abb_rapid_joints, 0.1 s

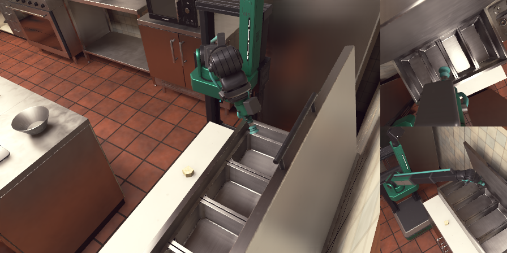R joints -35 120 235 233 19 -90 -36, 765 571 565, 20 53 -83, 96 -27 6, 40. Torso joints 596. Camera 1264 774 1121, -55 -46 -70, -56 82 -10
MoveAbsJ [-34.7,119.7,235.2,232.6,18.8,-90.4,-35.6], vmax, fine, tool0;
g_MoveTo 40.0;
Set_torso [596.2];

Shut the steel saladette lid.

MoveAbsJ [-35.6,121.0,258.7,256.0,21.9,-91.2,-35.3], vmax, fine, tool0;
